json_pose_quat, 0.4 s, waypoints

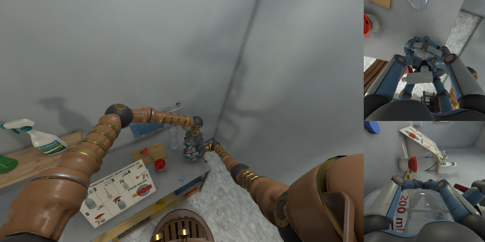R 582 -97 132, -13 99 1, 70 8 71, 4, tips 0 -18 174, 5 -4 173, -5 5 173, -19 1 171. L 590 -163 211, 0 2 -100, 98 -18 0, 25, tips 0 22 177, 22 0 177, 1 -23 177, -23 0 178. Base. Camera 118 -14 1038, 67 -9 -74, -14 -99 0
{"right": {"position": [0.582, -0.097, 0.132], "rotation": [0.314, -0.228, -0.666, -0.637], "gripper": 0.004, "thumb": [0.000, -0.018, 0.174], "index": [0.005, -0.004, 0.173], "middle": [-0.005, 0.005, 0.173], "ring": [-0.019, 0.001, 0.171]}, "left": {"position": [0.590, -0.163, 0.211], "rotation": [0.005, -0.767, -0.641, -0.007], "gripper": 0.025, "thumb": [0.000, 0.022, 0.177], "index": [0.022, 0.000, 0.177], "middle": [0.001, -0.023, 0.177], "ring": [-0.023, 0.000, 0.178]}, "base": [0.000, 0.000, 0.000]}

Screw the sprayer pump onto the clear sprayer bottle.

{"right": {"position": [0.580, -0.096, 0.132], "rotation": [0.318, -0.221, -0.669, -0.635], "gripper": 0.000, "thumb": [0.000, -0.008, 0.168], "index": [-0.013, 0.000, 0.161], "middle": [0.000, -0.013, 0.160], "ring": [-0.009, 0.000, 0.166]}, "left": {"position": [0.591, -0.164, 0.212], "rotation": [0.002, -0.774, -0.633, -0.006], "gripper": 0.011, "thumb": [-0.003, -0.003, 0.159], "index": [-0.011, 0.012, 0.155], "middle": [0.010, 0.013, 0.151], "ring": [0.016, -0.008, 0.148]}}
